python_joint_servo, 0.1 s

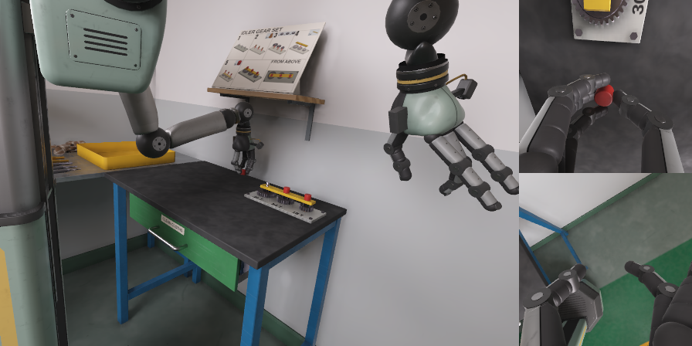R joints 119 87 -115 126 -73 -14 -137, 478 -426 1066, 42 -3 -91, -9 -100 -1, 50, tips 0 -35 145, 23 102 129, 0 33 147, -23 103 129. L joints 12 -2 13 102 -15 -108 21, 532 299 880, 10 3 -99, -94 -32 -11, 19, tips 0 17 145, 23 -4 146, 0 -20 148, -23 -2 146. Torso joints 815. Base. Camera 36 -644 1153, 51 82 -25, 86 -49 11
right.servo_j([2.069, 1.521, -2.007, 2.207, -1.282, -0.246, -2.400])
right.gripper.move(0.050)
right.move_thumb(0.000, -0.035, 0.145)
right.move_index(0.023, 0.102, 0.129)
right.move_middle(0.000, 0.033, 0.147)
right.move_ring(-0.023, 0.103, 0.129)
left.servo_j([0.211, -0.028, 0.224, 1.783, -0.266, -1.886, 0.364])
left.gripper.move(0.019)
left.move_thumb(0.000, 0.017, 0.145)
left.move_index(0.023, -0.004, 0.146)
left.move_middle(0.000, -0.020, 0.148)
left.move_ring(-0.023, -0.002, 0.146)
torso.move(0.815)
base.move(0.000, 0.000, 0.000)

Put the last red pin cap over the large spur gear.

right.move_thumb(0.000, -0.034, 0.145)
right.move_index(0.023, 0.103, 0.129)
left.servo_j([0.234, -0.026, 0.167, 1.752, -0.255, -1.878, 0.412])
left.gripper.move(0.004)
left.move_thumb(0.000, 0.013, 0.143)
left.move_middle(0.000, -0.012, 0.145)
base.move(0.000, 0.000, -0.001)
